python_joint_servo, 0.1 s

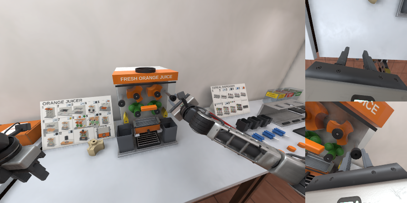R joints 50 45 -52 115 -7 -51 -156, 598 -160 330, 99 17 0, 12 -72 68, 31. L joints 122 85 -120 127 87 -83 -138, 353 340 192, 15 0 -99, 0 -100 0, 42. Torso joints 391. Base. Camera 132 -9 537, 90 -8 -42, -9 -100 0
right.servo_j([0.881, 0.777, -0.914, 2.010, -0.126, -0.886, -2.719])
right.gripper.move(0.031)
left.servo_j([2.128, 1.477, -2.100, 2.219, 1.526, -1.449, -2.401])
left.gripper.move(0.042)
torso.move(0.391)
base.move(0.000, 0.000, 0.000)

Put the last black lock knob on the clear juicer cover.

right.servo_j([0.881, 0.765, -0.911, 1.994, -0.125, -0.878, -2.709])
right.gripper.move(0.000)
left.servo_j([2.128, 1.476, -2.100, 2.218, 1.526, -1.449, -2.402])
